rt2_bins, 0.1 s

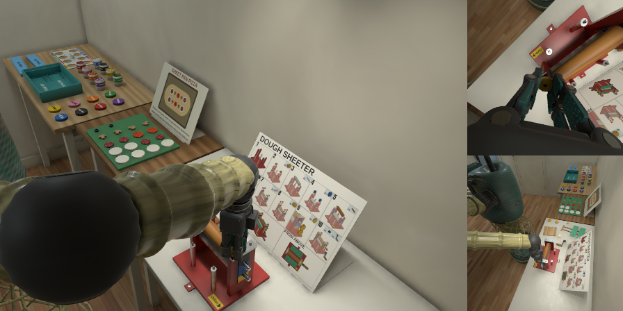R 628 -329 194, 0 0 -100, 68 73 0, 21. Base. Camera 342 -881 913, 36 73 -58, 91 -42 3

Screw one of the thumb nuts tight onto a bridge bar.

0 128 128 128 128 128 86 221 128 128 128
